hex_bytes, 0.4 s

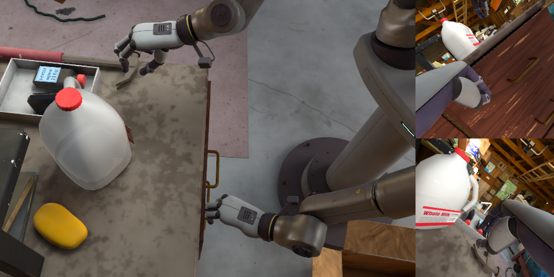R -134 691 577, -44 90 -2, -90 -44 -4, 26, tips 17 30 137, 24 73 137, 6 73 138, -11 30 88. L 73 926 305, -44 88 19, 81 48 -34, 0, tips 16 -45 136, 23 -56 138, 6 -55 137, -12 -54 133. Camera 1054, 5 87 49, 100 -6 0

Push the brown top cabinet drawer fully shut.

800800800800800800C098008008008008008008008008008008008007E87C7820800800800FFF800800800800800800800800800800800800
